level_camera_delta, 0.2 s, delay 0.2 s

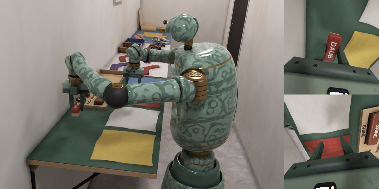R -21 558 1507, -1 100 -1, -100 -1 6, 54. L -259 536 1170, 0 100 0, 100 0 -7, 35. Base. Camera 674, 2 36 93, 100 -6 0

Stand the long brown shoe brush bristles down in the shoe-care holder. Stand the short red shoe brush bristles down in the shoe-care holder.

R499500499501500500500 L499501499500500500495 B482465474
